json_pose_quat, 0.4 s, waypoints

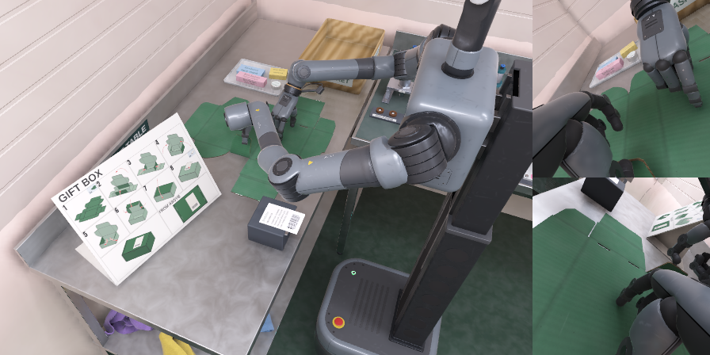R 516 -234 17, 1 1 -100, 27 96 1, 49, tips 17 1 124, 27 89 125, 6 44 74, -13 41 66. L 617 -111 67, 4 -9 -99, -39 92 -10, 22, tips 19 -21 106, 27 -76 109, 6 -44 75, -13 -40 67. Base. Camera 124 924 1099, 25 -63 -74, -93 -37 0
{"right": {"position": [0.516, -0.234, 0.017], "rotation": [0.003, 0.136, 0.991, 0.005], "gripper": 0.049, "thumb": [0.017, 0.001, 0.124], "index": [0.027, 0.089, 0.125], "middle": [0.006, 0.044, 0.074], "ring": [-0.013, 0.041, 0.066]}, "left": {"position": [0.617, -0.111, 0.067], "rotation": [0.012, -0.199, 0.979, -0.049], "gripper": 0.022, "thumb": [0.019, -0.021, 0.106], "index": [0.027, -0.076, 0.109], "middle": [0.006, -0.044, 0.075], "ring": [-0.013, -0.040, 0.067]}, "base": [0.000, 0.000, 0.000]}

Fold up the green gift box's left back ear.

{"right": {"position": [0.514, -0.236, 0.003], "rotation": [-0.002, 0.135, 0.991, 0.008], "gripper": 0.052, "thumb": [0.017, 0.000, 0.124], "index": [0.028, 0.093, 0.125]}, "left": {"position": [0.618, -0.153, 0.013], "rotation": [0.011, -0.204, 0.978, -0.050], "gripper": 0.029, "thumb": [0.018, -0.014, 0.108], "index": [0.027, -0.077, 0.109]}}
